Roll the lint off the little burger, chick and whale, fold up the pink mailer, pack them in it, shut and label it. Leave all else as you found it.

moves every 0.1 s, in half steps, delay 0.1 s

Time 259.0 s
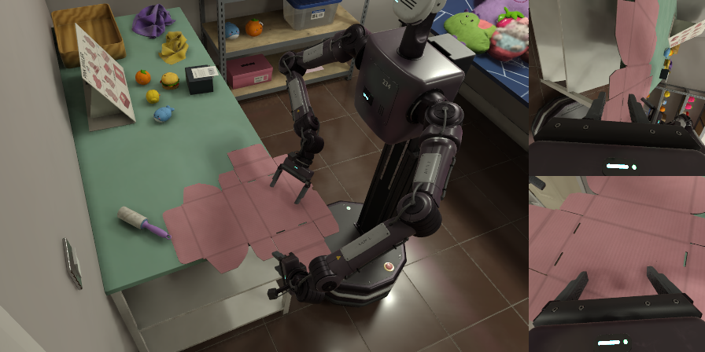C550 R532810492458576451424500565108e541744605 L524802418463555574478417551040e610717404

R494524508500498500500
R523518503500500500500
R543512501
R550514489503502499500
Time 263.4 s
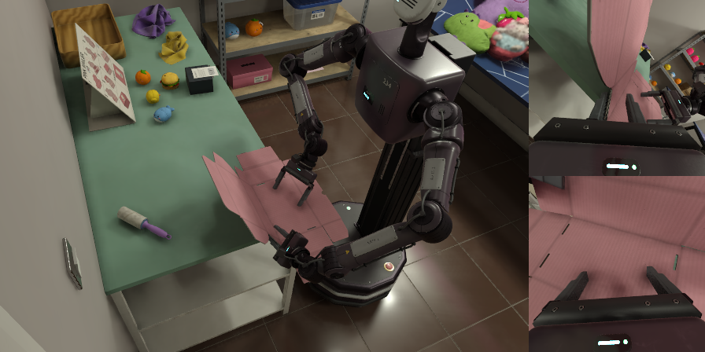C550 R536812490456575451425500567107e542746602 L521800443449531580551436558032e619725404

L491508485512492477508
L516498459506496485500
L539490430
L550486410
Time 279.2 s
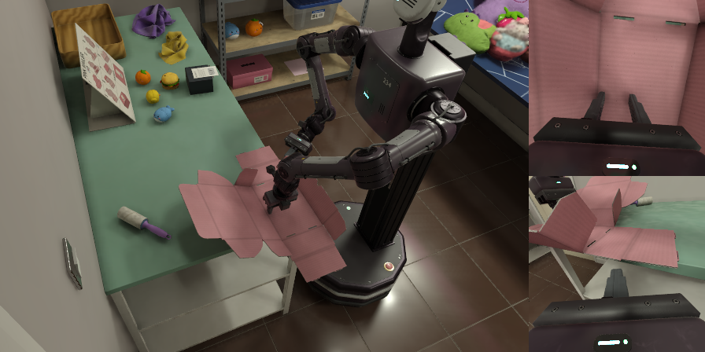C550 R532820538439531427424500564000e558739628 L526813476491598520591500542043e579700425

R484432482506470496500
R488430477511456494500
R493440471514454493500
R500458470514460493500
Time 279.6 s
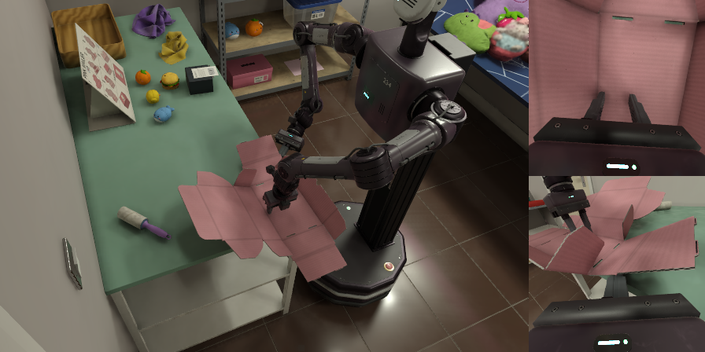C550 R527808532456535417412500547000e554724634 L525813476490598520591501542043e579700425

R503466468513466495500
R505470469512468497500
R505470459517464496500
R509474443526456496500
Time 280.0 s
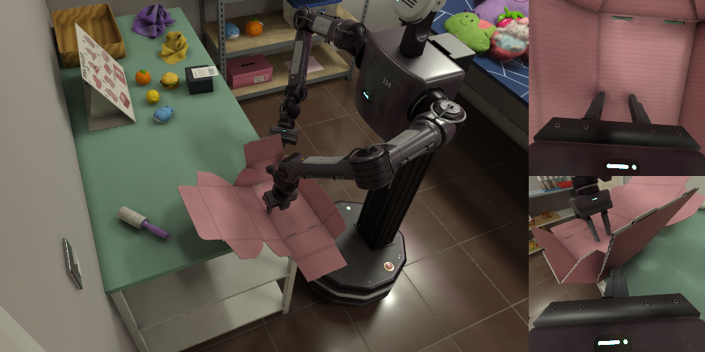C550 R527801526480546413402500522000e554714637 L525813476490598520591500542043e579700425

R513482434529454499500
R513494434528460501500e437514444
R505498474511484500500
R492496534487518499500
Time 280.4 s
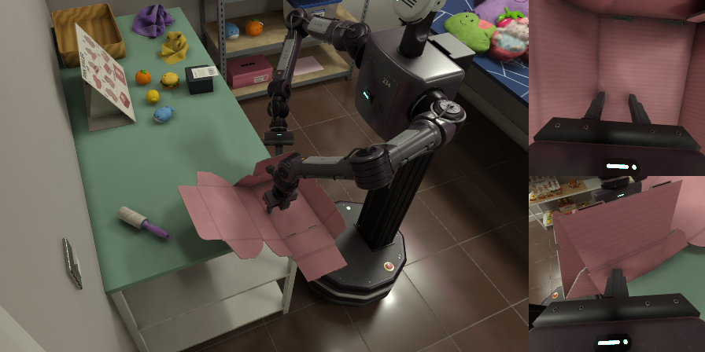C550 R529798514507562422400500491000e544715629 L525813476490598520591500542043e579700425

R490510574472542499500
R492524579466554503500
R496536566469554506500
R499542548475548507500
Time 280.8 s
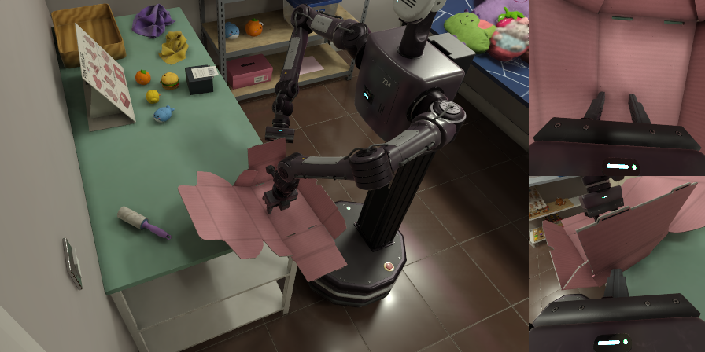C550 R527799523491552415401500511000e553713637 L525813476490598520591500542043e579700425

R515528535485534504500
R536508533495516502500
R547494533
R551492533
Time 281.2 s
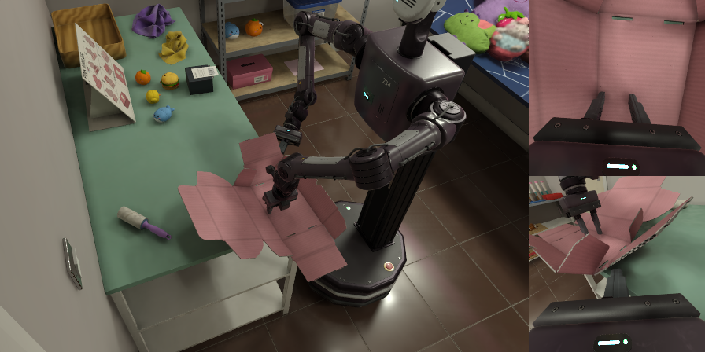C550 R529806534463538415408500540000e556718637 L525813476490597520591500542043e579700425

R536492522
R517496507
hold
hold
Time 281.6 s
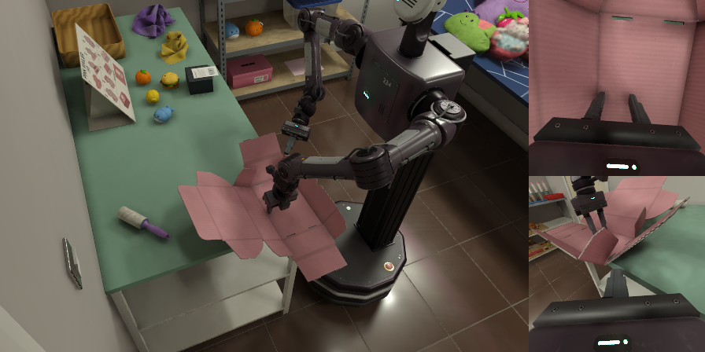C550 R537804539463538415408500540000e558715639 L525813476490597520591500542043e579700425

R501492498499500502540
R504452500499500502540 L513522499509500504500
R509410499499502502540 L513520499520500509500
R512394492491508505540 L513520499526500511500
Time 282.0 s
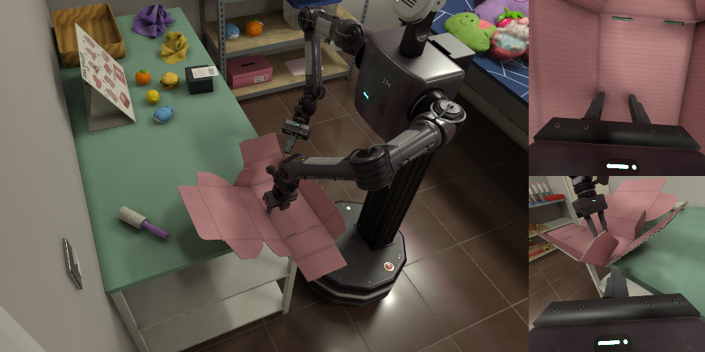C550 R537800540463537415408500540000e559712641 L525813476489597523591501542043e580700423

R512400481483514514540 L513520499526498511500
R500432450477516529540 L513520501527498509500
R487466418478512541528e451620453 L513520501525498508500
R483492403502488540500e452582455 L513518501524498510500
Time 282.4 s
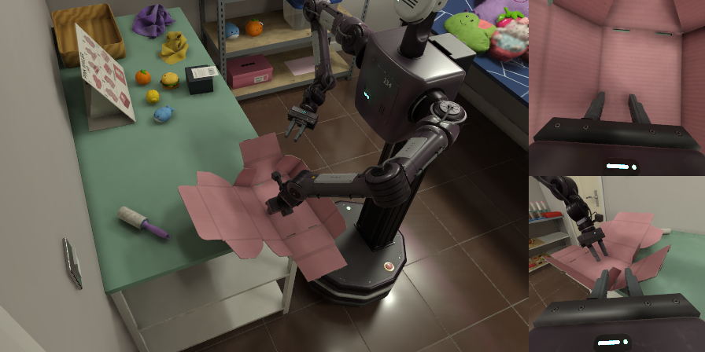C550 R539781537454527416412496547029e561709642 L526813476481590539590501543043e589704414

R484506406532464536500 L513518501522496510500
R487512420548454530500 L511518500514498504500
R488514436556450522500
R486516451560450517500
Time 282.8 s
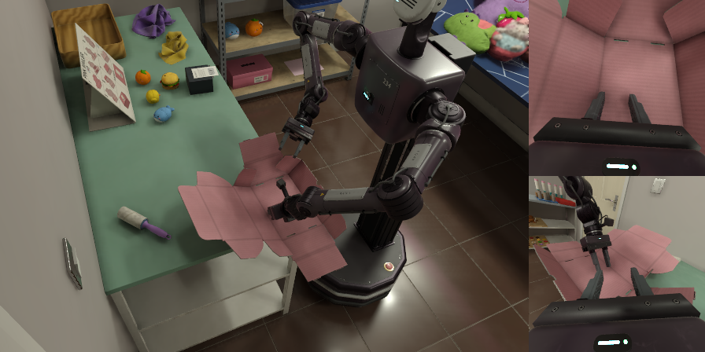C550 R535780514464525410410464526050e553717636 L526812476473579555590501544043e597709410

R484518456562452514500
R478518456561456509500
R471516455560460506500
R465520450560466498500
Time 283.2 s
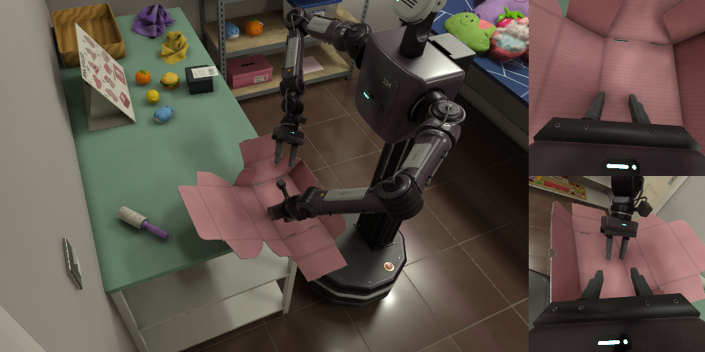C550 R531784503490561421415454475050e543714628 L526812476473579555590500544043e597709410

R460524446558474488500e399482336
R465548454549494473500e430496350
R475582472535516460500e465520385
R498600475518522462500e489542419
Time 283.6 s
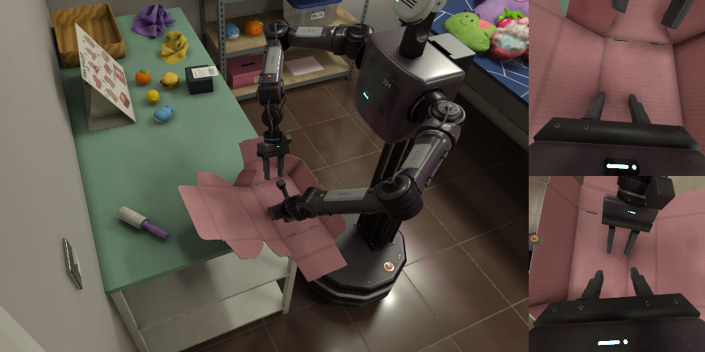C550 R523788493507585448420473446050e523713598 L526812476473579555590500544043e597709409

R511600470506516476500e502556435 L512516503499500497460
R514584478500508489500 L510490507517510505460
R508562492 L511456509542522514460
R503534499 L506418485559522519500
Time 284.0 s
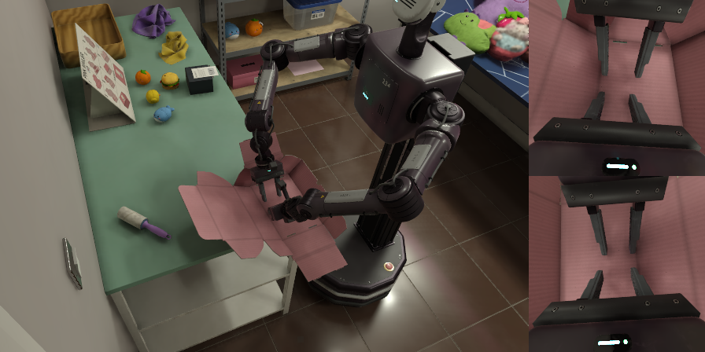C550 R523811486522588457411500455050e523723584 L527812476474575560591499541043e598709409

L511406455565518517460
L512408431565508511500
L510410422563496501500
L509418413559484490500
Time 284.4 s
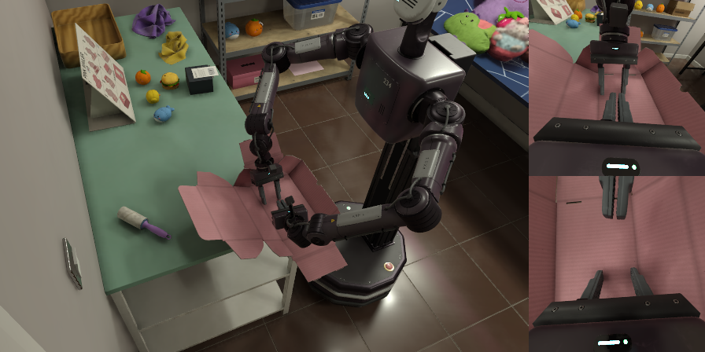C550 R522812485522587456410500456049e523724583 L529793469475537589596495528000e609714404

R504526506504500502500 L508430405551474483500
R504526506511500505500 L506462396532466481500
R504528506519500511500 L503500392511464481500
R504528506525500513500 L501540398481472488500
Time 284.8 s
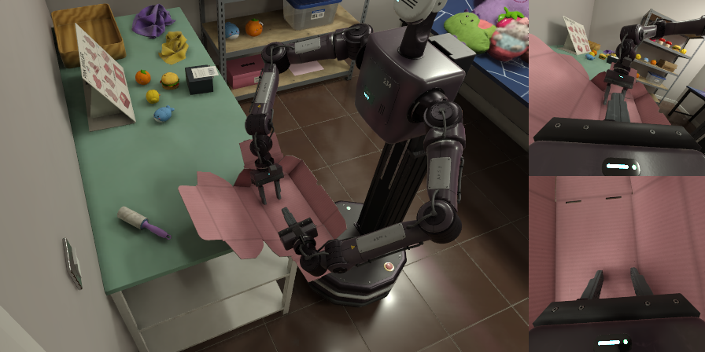C550 R522812485521588457410500456049e523723582 L530779451464509593590476537000e625722401

R504528506525500513500 L499572410458486497500
R504528506525500513500 L499588421441500505500
R504528506523500512500 L500594428433510508500
R504526506516500509500 L494584439451510507500
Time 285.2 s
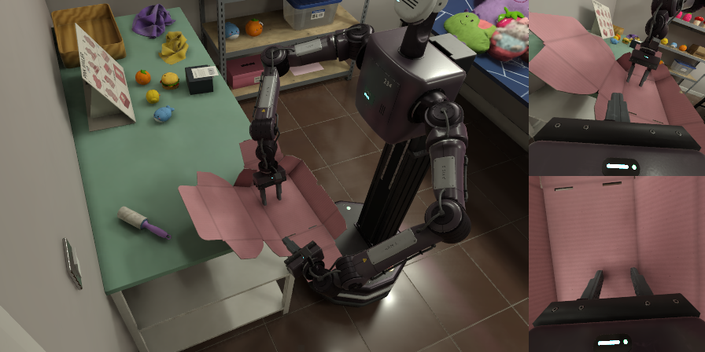C550 R522813485513595472410500456049e521720572 L531790430450528582581481556000e626717400

L486570457
L478548501496500500500
L469522541
L482486551494498498500
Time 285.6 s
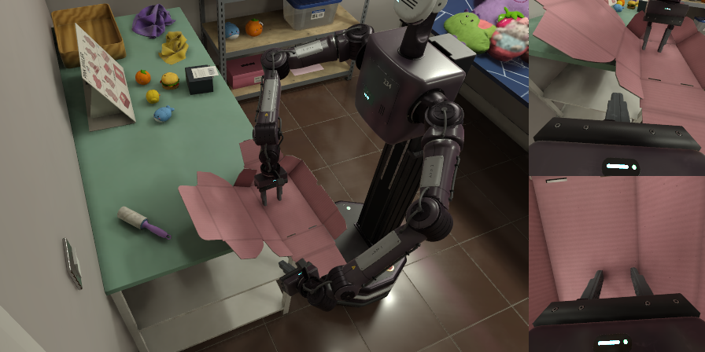C550 R522813485509598482410500456049e522719567 L528808419453548574584500554000e616721403

L507456540490496493500
L518450538489492491500
R504526506500500500500 L519460547487490490500
L510474557487488490500
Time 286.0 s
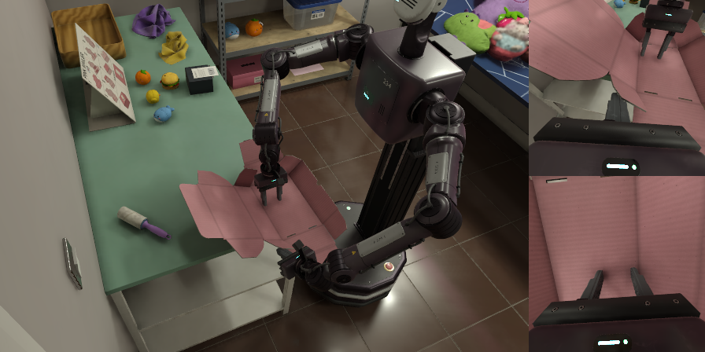C550 R522813485509598482410500456049e522719567 L528802428452554569582500557000e621712400

L499486563487486490500
L492500564488486488500
L486510562488484488500
L483522554488476486500
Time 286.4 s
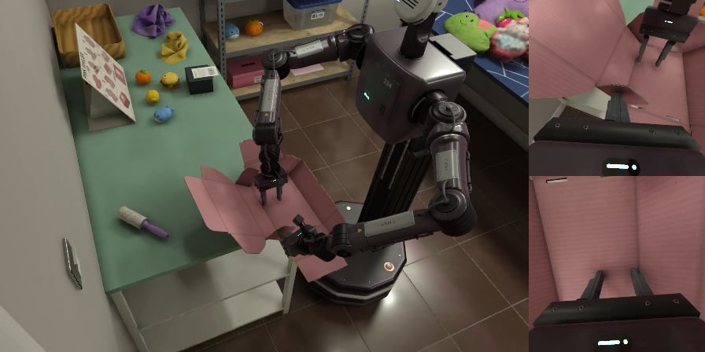C550 R522813485509598482410500456049e522719567 L528799441450564558576500565000e625707398

L480530546488470486500
L476532531488470488500
L479530517491476490500
L501498492502502501500
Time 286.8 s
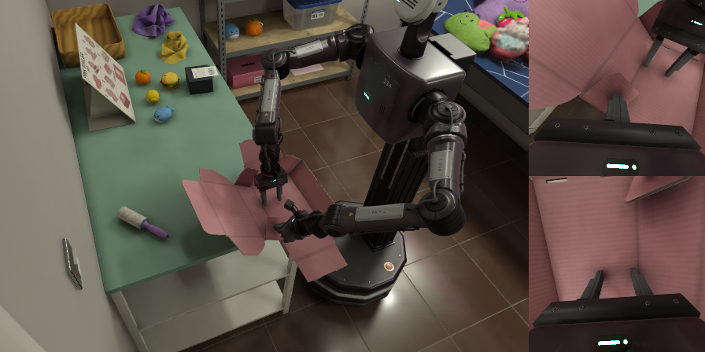C550 R522813485509598482410500456049e522719567 L525804450447573544563500577000e619709400

L529462467510530511500e540476487
L533458449513534516500e540476487
L519478447513526514500
L510492448512520512500
